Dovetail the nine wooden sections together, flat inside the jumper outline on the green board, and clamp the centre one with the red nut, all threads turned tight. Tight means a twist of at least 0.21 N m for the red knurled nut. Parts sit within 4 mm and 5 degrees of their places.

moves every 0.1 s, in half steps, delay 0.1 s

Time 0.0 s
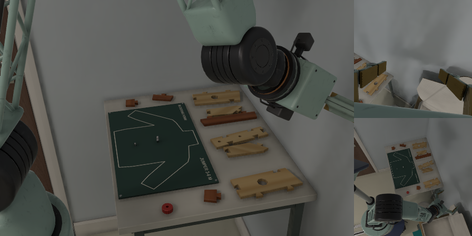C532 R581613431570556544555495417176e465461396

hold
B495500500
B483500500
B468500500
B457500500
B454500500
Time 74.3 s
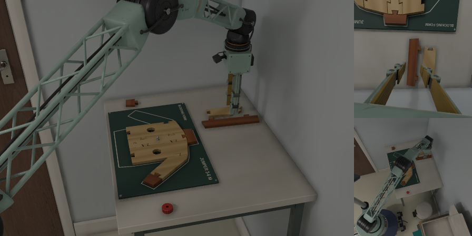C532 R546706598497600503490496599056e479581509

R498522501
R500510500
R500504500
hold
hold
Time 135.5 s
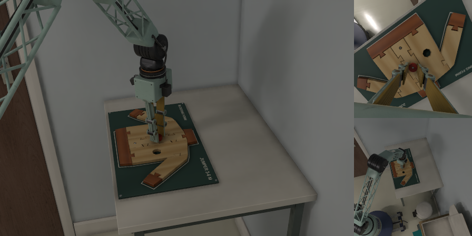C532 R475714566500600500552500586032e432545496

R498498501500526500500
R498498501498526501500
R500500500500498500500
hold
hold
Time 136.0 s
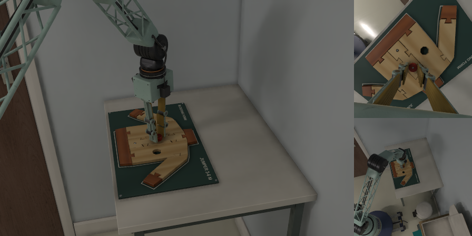C532 R475714566500600500562500578032e432545496

hold
hold
R500500500500508500500
R500500500500516500500
R500500500500518500500
R500500500500518500500
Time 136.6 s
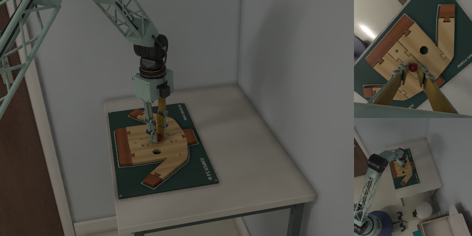C532 R475714566500600500568500574031e432545496

R500500500500512500500
hold
hold
R500500500500508500500
R500500500500516500500
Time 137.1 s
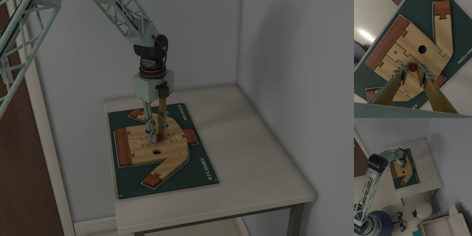C532 R475714566500600500573500568031e432545496

R500500500500520500500
R500500500500518500500
R500500500500512500500
hold
hold
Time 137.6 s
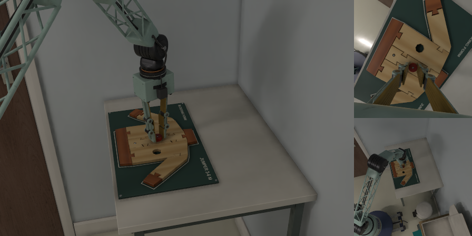C532 R475714566500600500582500557031e432545496

R500500500500534500500
R500500500500570500500
R500500500500582500500
R500500500500580500500
R500500500500568500500
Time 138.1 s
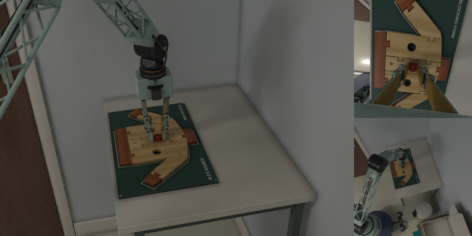C532 R475714565500600500600500503031e432545496

R500500500500548500510
R500500500500528500500
R500500500500512500500
R500500500500504500500
hold
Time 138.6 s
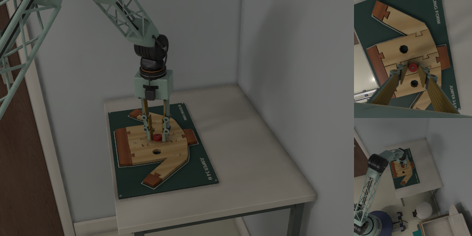C532 R475714565500600500598500478042e432545496

hold
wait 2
R500500500500468500500
R500500500500434500500
R500500500500420500500
R500500500500420500500
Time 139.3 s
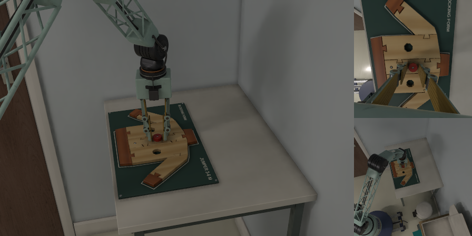C532 R475714565500600500599500510042e432545496

R500500500500422500500
R500500500500422500500
R500500500500422500500
R500500500500422500500
R500500500500422500500
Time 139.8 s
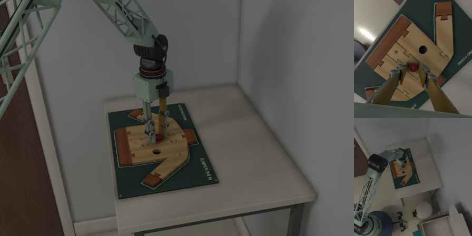C532 R475714566500600500559500580042e432545496

R500500500500422500500
R500500500500422500500
R500500500500422500500
R500500500500422500500
R500500500500422500500
